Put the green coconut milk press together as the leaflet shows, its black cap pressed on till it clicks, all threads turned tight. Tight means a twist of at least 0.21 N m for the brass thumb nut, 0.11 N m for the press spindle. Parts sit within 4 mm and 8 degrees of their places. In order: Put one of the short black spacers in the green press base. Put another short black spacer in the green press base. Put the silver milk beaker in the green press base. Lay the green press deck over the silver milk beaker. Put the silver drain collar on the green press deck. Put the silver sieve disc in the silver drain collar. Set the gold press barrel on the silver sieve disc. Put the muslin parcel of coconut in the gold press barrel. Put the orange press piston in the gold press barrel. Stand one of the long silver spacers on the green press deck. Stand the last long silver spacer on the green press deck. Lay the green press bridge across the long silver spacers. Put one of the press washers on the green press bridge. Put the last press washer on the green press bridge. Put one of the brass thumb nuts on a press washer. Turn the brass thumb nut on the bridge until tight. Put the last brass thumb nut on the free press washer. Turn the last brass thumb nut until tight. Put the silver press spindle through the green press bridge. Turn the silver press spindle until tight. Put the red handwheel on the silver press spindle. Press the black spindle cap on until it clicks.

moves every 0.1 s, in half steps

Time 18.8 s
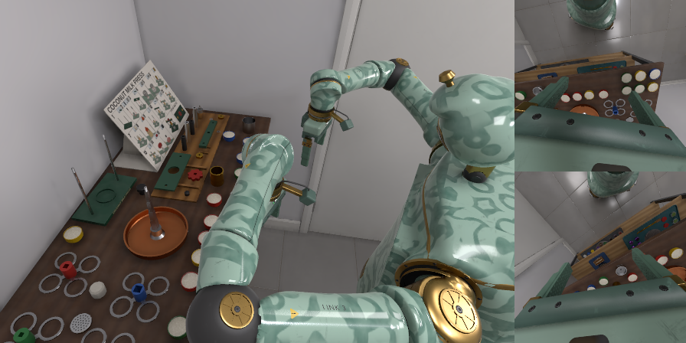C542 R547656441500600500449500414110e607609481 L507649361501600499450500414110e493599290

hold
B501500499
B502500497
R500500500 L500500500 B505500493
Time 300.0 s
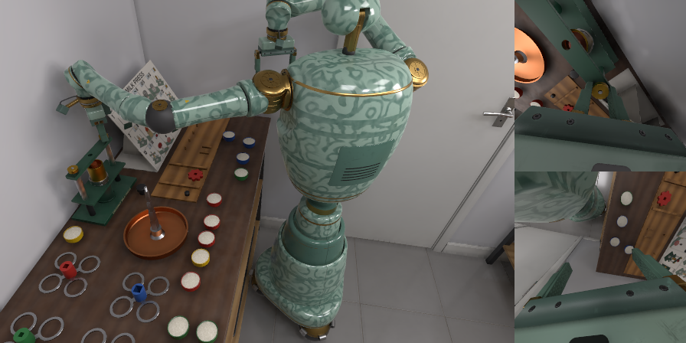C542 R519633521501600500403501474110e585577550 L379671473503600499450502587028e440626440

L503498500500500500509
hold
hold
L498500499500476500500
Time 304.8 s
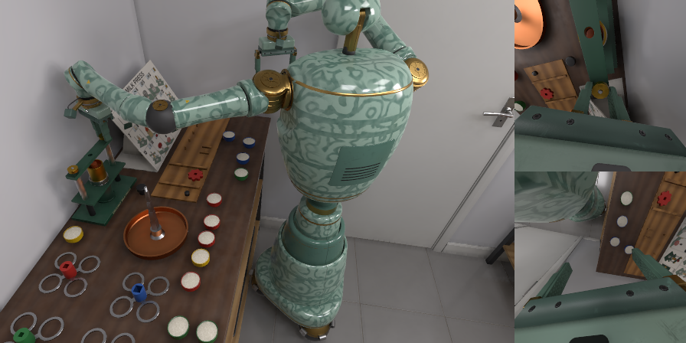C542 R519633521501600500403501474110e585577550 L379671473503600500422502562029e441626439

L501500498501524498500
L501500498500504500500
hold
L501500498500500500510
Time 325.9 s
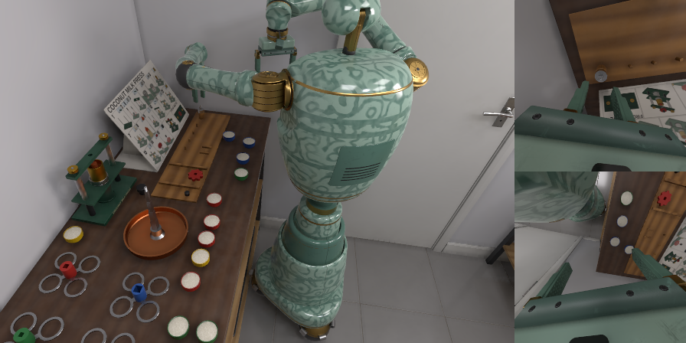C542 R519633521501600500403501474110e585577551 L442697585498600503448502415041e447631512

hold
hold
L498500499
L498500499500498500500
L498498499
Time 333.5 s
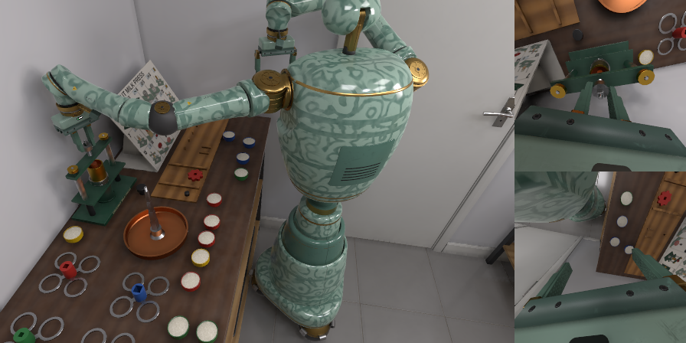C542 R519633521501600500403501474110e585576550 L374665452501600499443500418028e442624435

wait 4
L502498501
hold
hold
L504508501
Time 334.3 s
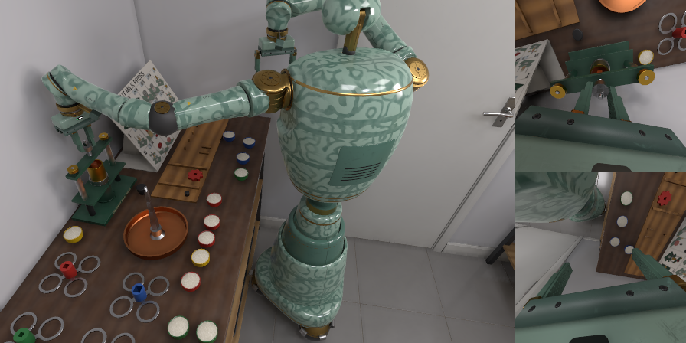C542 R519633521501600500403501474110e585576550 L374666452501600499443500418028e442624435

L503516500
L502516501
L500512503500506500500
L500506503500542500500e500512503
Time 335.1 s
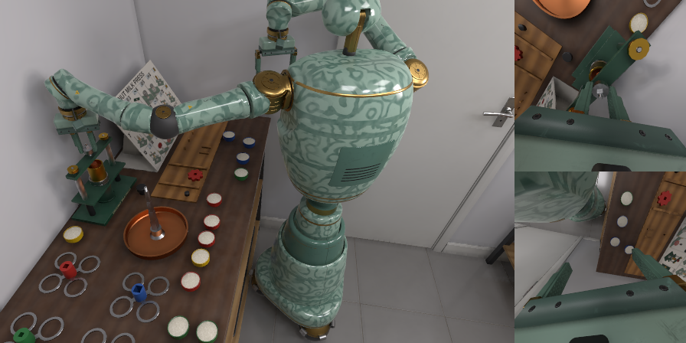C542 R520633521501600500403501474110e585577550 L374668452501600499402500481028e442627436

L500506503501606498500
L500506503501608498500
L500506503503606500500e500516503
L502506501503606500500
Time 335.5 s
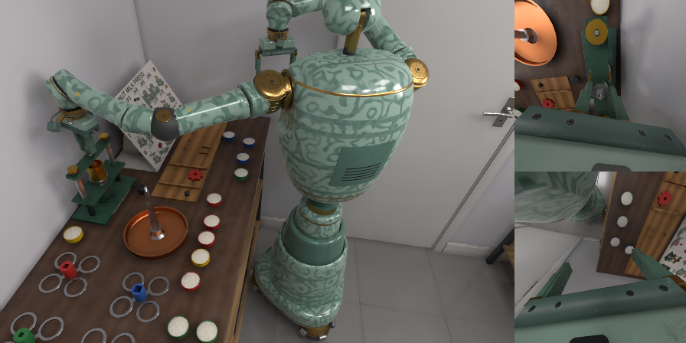C542 R520633521501600500403501474110e585577550 L374668452500600499417501555028e442629436

L500506503501600498500
L500506503500564500500
L500504503502524501500
hold
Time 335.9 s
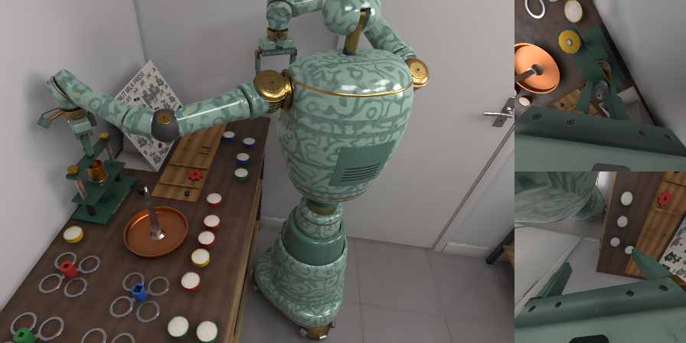C542 R519633521501600500403501474110e585577550 L374668452500600499443501582028e443630436

hold
L500506503501500498510
L500506503501500498508
hold
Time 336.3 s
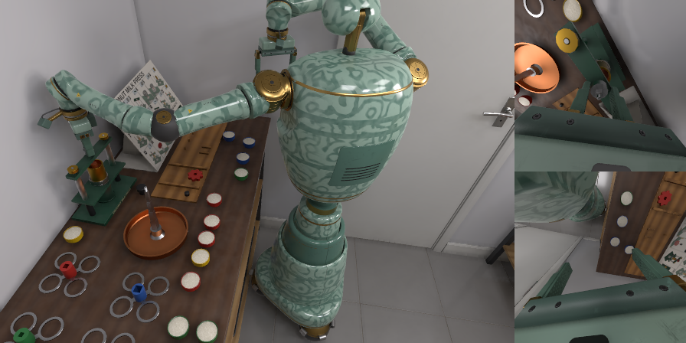C542 R519633521501600500403501474110e585577550 L374669453501600499443501582036e442630436

hold
L501496498502494501500
L501496498500458500500e502502501
L501498498500420500500
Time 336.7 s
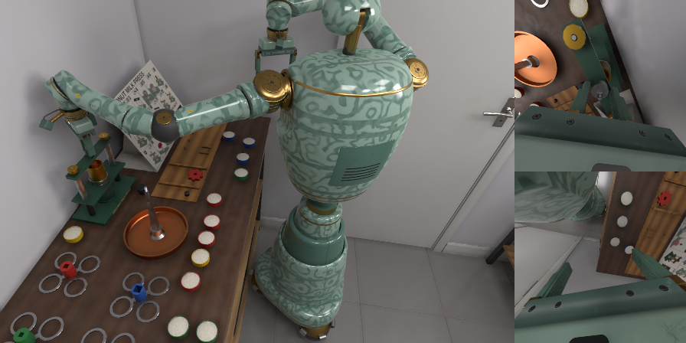C542 R519633521501600500403501474110e585577550 L374669452501600499433501575036e443631436

L500500500500400500500
L501500498500396500500
L502498501500396500500e502492497
L502498501500396500500
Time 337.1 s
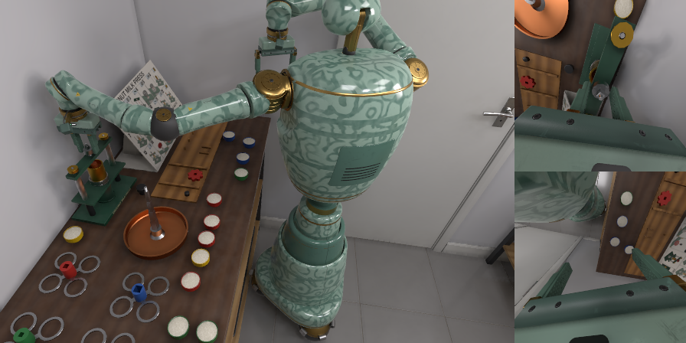C542 R519633521501600500403501474110e585577550 L374669452501600500400501500036e443629435

L500498500500396500500
L501498498500398500500e500492497
L503498500500398500500
L502498501500396500500
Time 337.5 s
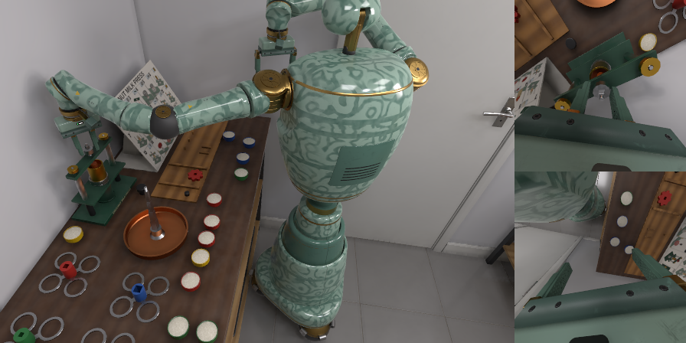C542 R519633521501600500403501474110e585577550 L375669452501600499428500431036e443627434

L500498500500396500500e500492500
L500498500501398498500
L501498498501398498500
L501498498500396500500
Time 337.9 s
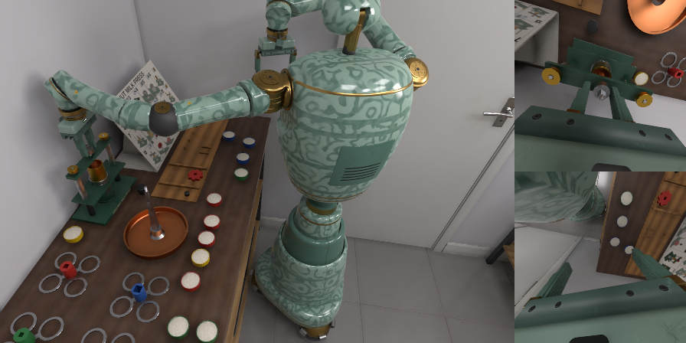C542 R519633521501600500403501474110e585577550 L374669452501600500495500400036e443624434

L501498498500396500500e504494495
L502500501500396500500
L500500500500396500500
L500498500500398500500
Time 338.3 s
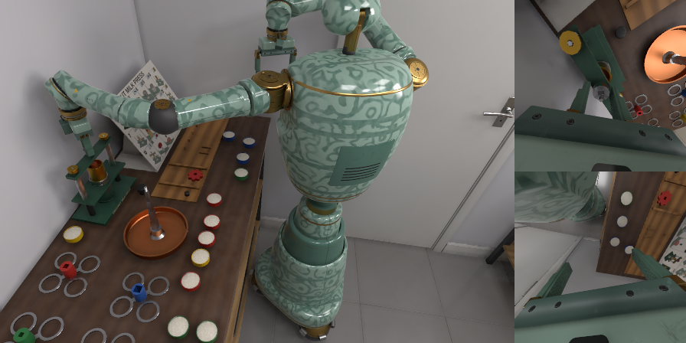C542 R519633521501600500403501474110e585577550 L374669452501600500566499425036e443622433

L501498498500398500500e502492497
L501498498500396500500
L500498500500396500500
L500498500500404500500
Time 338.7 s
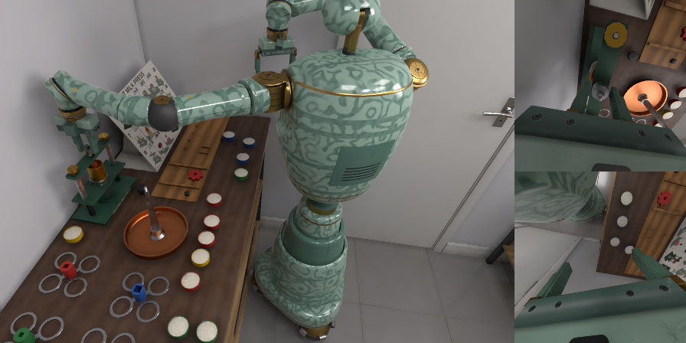C542 R519633521501600500403501474110e585577550 L374669452501600500600499491036e444619433

L502498501500440500500e501498498
L503498500500478500500
hold
hold
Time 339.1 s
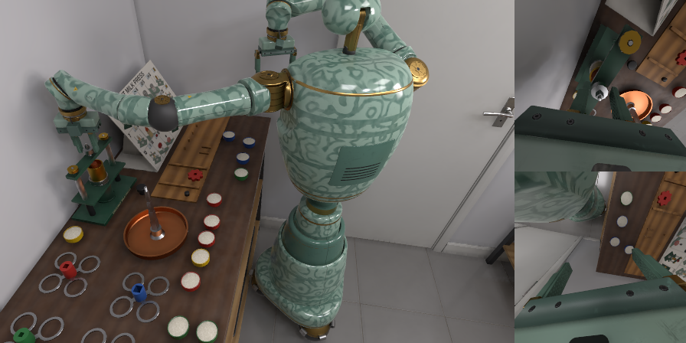C542 R519633521501600500403501474110e585577550 L374669452501600500600499509036e444619433

L500500500500542500481
L500500500500584500500
L500500500502602501500
L500500500502604501500e499518502
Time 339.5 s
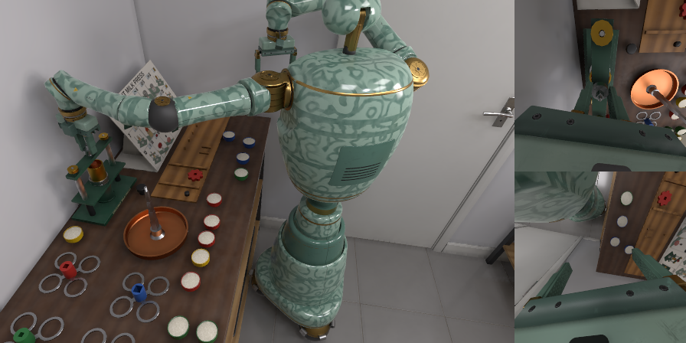C542 R519633521501600500403501474110e585577550 L375669452501600500588500453028e444620433

L500500500502604501500
L500500500502604501500
L499500502502604501500
L499500502502604501500
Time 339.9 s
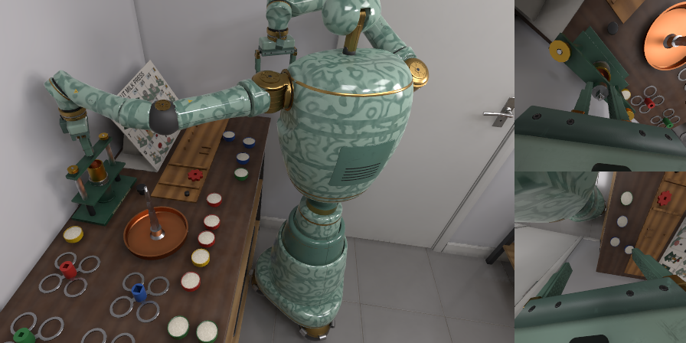C542 R519633521501600500403501474110e585577550 L375669452501600500531499405028e443622433

L499498502502604501500e499516502
L499498502502604501500
L499498502502604501500
L499498504502606501500
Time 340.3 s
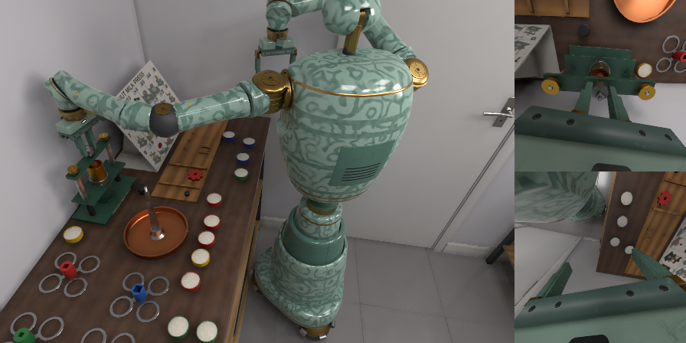C542 R519633521501600500403501474110e585577550 L375669452501600499456500410028e443625434

Re502500501 L499498504503604500500e499514504
L499498504503604500500
L499498504503604500500
L499498504503604500500
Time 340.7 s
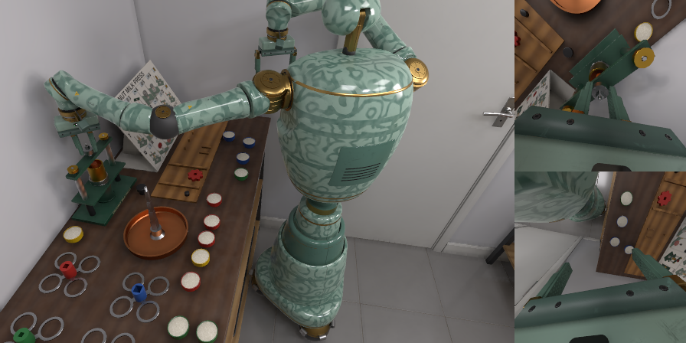C542 R519633521501600500403501474110e585577550 L374669451501600499406501466028e443627435

L501498506503604500500e501514506
L501498506503604500500
L502498504503604500500
L502498504503604500500
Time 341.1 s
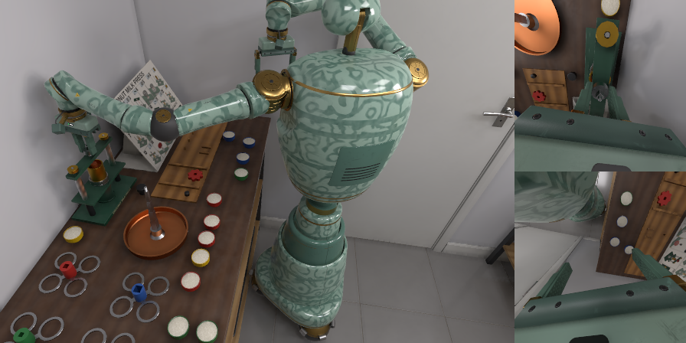C542 R519633521501600500403501474110e585577550 L374669451501600499409501540028e443629435

L504498505501604498500e501512506
L504498505501598498500
L504498505501562498500
L505498504501524498500
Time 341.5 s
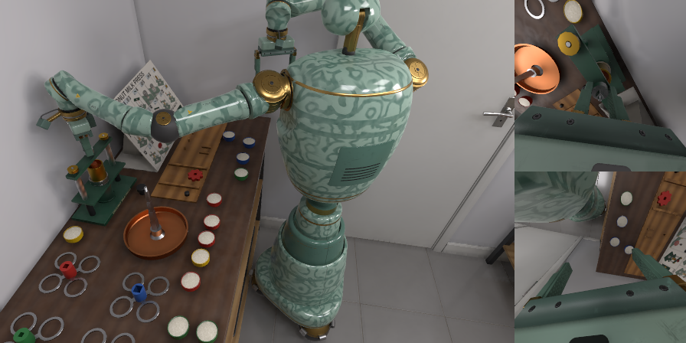C542 R519633521501600500403501474110e585577550 L374669452500600499443501582028e442631436

hold
hold
L505498504501498498510
L505498504501498498508
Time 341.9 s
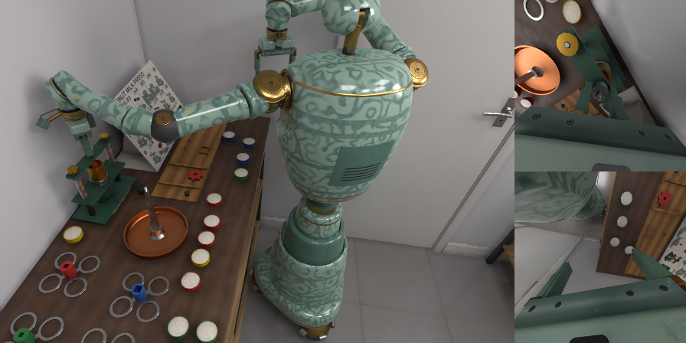C542 R519633521501600500403501474110e585577550 L374669452501600499445501583038e442631436

hold
hold
L500500500500492500500
L500500500500458500500
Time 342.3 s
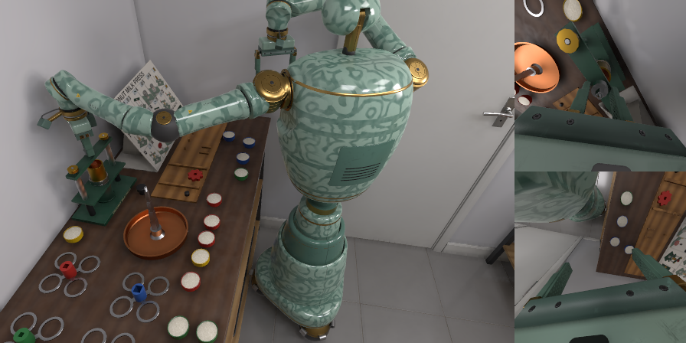C542 R519633521501600500403501474110e585577550 L374669452501600499440501580036e442631436

L501498498500418500500e502496497
L501498498500400500500
L501500498500396500500
L500500500500396500500e500492497
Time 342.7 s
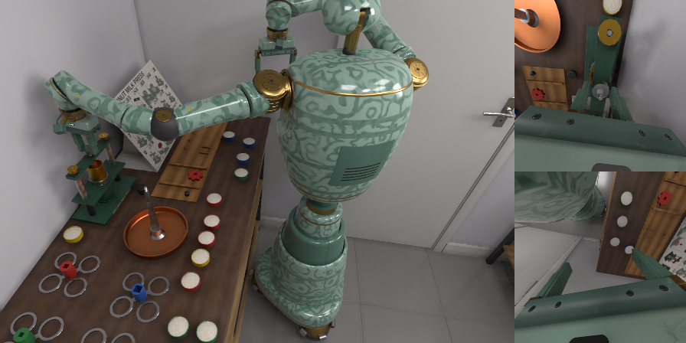C542 R519633521501600500403501474110e585577550 L374669452501600499402501520036e443629435

L500498500500396500500
L502498501500396500500
L503498500500396500500e502492494
L500498500500396500500
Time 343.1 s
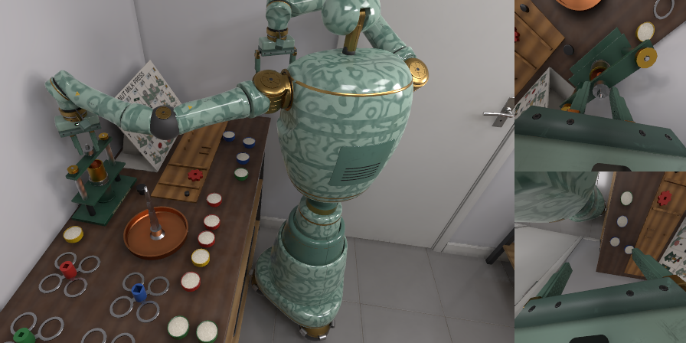C542 R519633521501600500403501474110e585577550 L374669452501600500416500446036e443627434

L500500500500396500500
L500500500500396500500e501494498
L501498498500396500500
L501498498500396500500
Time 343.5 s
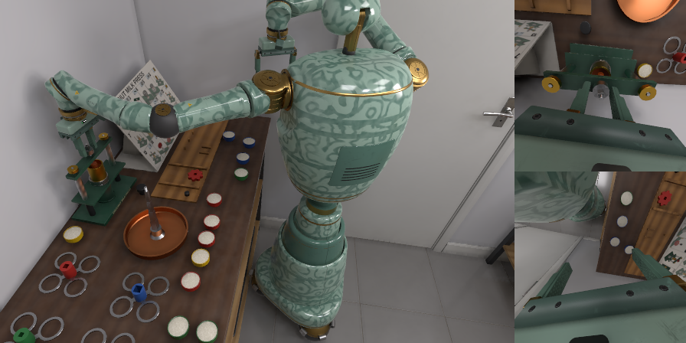C542 R519633521501600500403501474110e585577550 L374669452501600500477500403036e443625434

L500500500500396500500
L500500500502396501500e501492496
L502498501502396501500
L501498498500396500500
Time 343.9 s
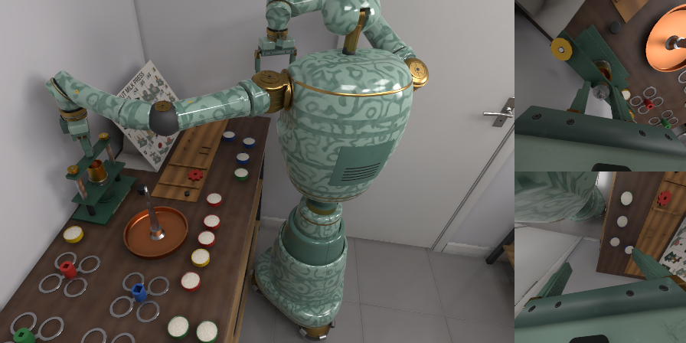C542 R519633521501600500403501474110e585577550 L374669452500600500551500414036e444623433

L501498498500396500500e498488499
L500500500500396500500
L500500500500396500500
L502500501500396500500e500492500
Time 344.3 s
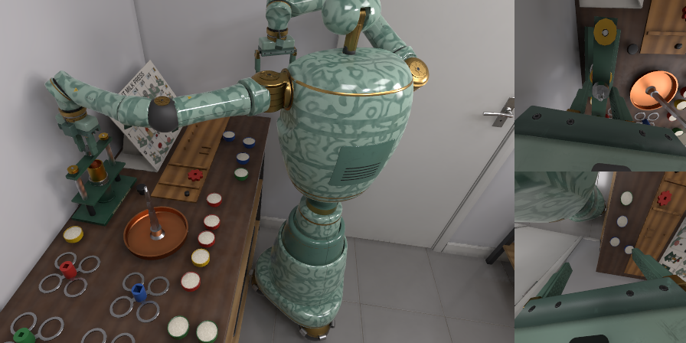C542 R519633521501600500403501474110e585577550 L374669452500600499597499474036e443620433

L502498501500404500500
L501498498500438500500
hold
hold
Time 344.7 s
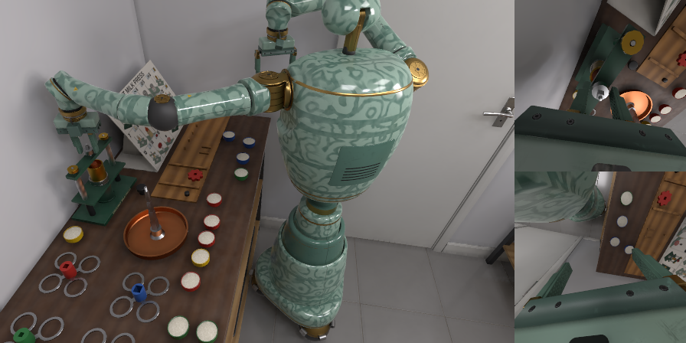C542 R519633521501600500403501474110e585577550 L374669452500600499599500511036e444619433

hold
L500498500502542501481
L500500500502586501500
L500500500500604500500e502518501
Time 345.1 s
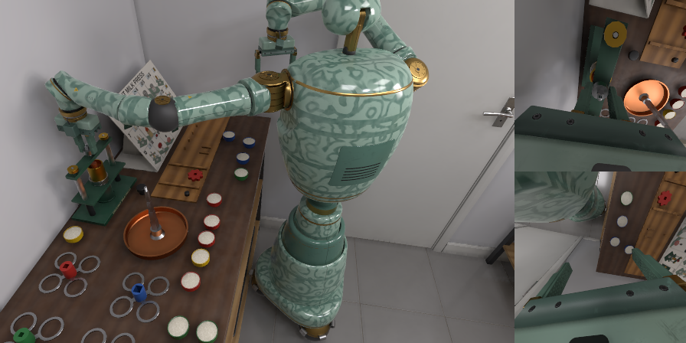C542 R519633521501600500403501474110e585577550 L374669452500600500598500480028e444619433

L500500500500604500500
L500500500502604501500
L500500500502604501500
L500500500500604500500e498514503
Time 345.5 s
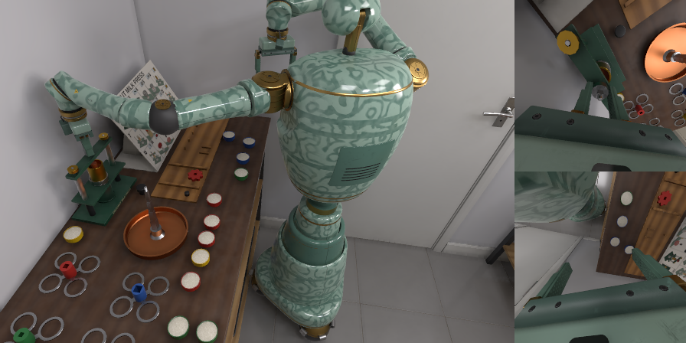C542 R519633521501600500403501474110e585577550 L374669452501600500549500413028e443622433

L500500500502604501500
L499500502502604501500
L499500502502604501500
L499500502502604501500e499514502
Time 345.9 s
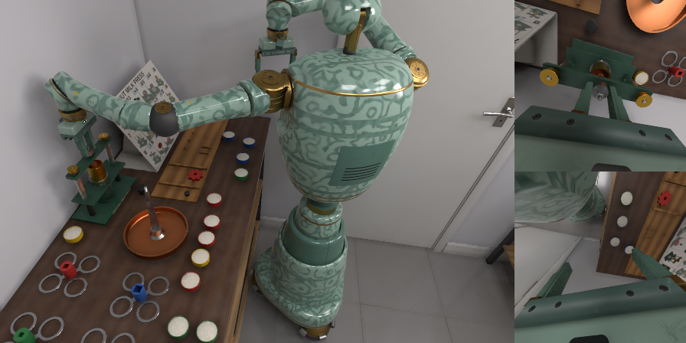C542 R519633521501600500403501474110e585577550 L374669452501600500475500403028e443624434

L499500502502606501500
L500500503502606501500
Re500496500 L500500503502604501500e499512504
L500500503502604501500
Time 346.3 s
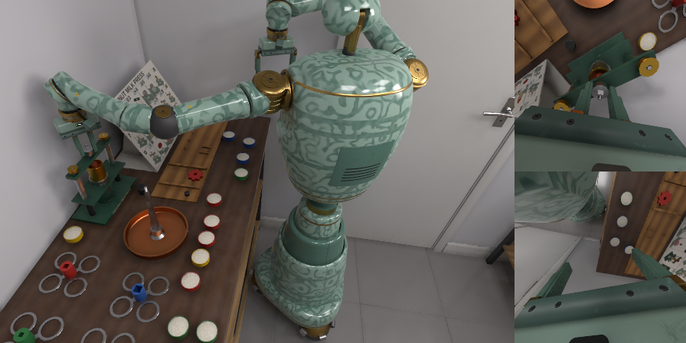C542 R519633521501600500403501474110e585577550 L374669452501600500420501440028e443627435

L500500503502604501500
L500500503503604500500e497510508
L500500503503604500500
L502498504502606501500
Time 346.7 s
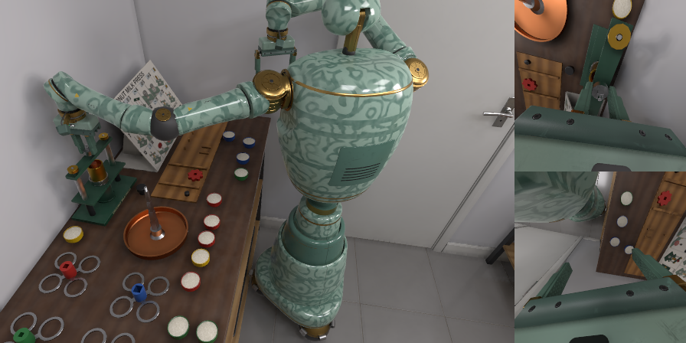C542 R519633521501600500403501474110e585577550 L374670451501600500401502513028e442629436

L503498502500604500500e498512506
L503498502501604498500
L503498502502598501500
L503498502502562501500
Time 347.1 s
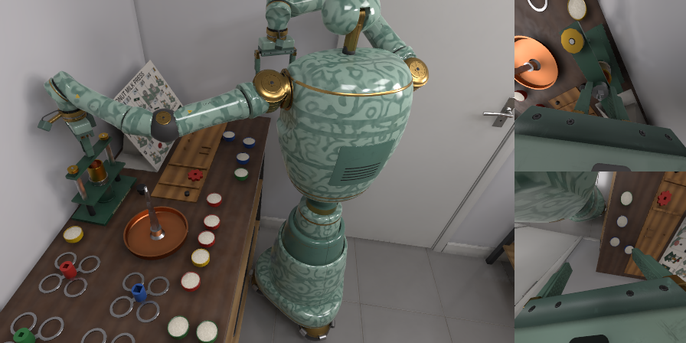C542 R519633521501600500403501474110e585577550 L374670452501600499441501581028e442631436

L503498502501524498500
hold
hold
L503498502500498500510
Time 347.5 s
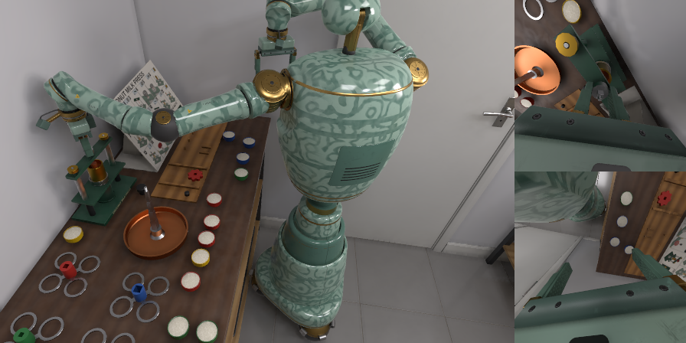C542 R519633521501600500403501474110e585577550 L374670452501600499445502584028e442631437

L503498502500498500508
hold
hold
L501500498501492498500
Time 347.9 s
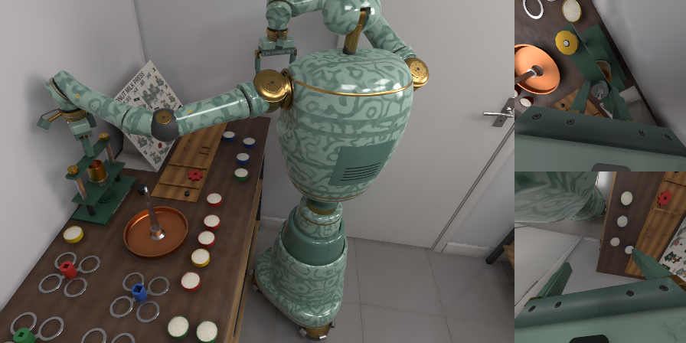C542 R519633521501600500403501474110e585577550 L374670452501600499444502583036e442631437

L501500498500456500500
L502498501500418500500e498496499
L501498498500400500500
L500498500500396500500
